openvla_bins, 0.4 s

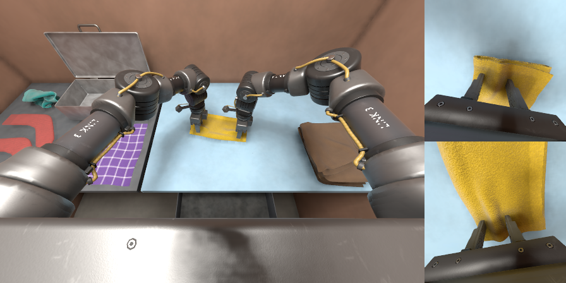R 138 -47 784, 0 54 84, 19 -83 53, 42. L -68 -80 805, 0 54 84, 18 -83 53, 48. Base. Head 0 57. Camera 1504, 0 -54 -84

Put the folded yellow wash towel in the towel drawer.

129 124 131 127 128 128 65 129 124 131 128 128 128 87 128 128 128 128 128
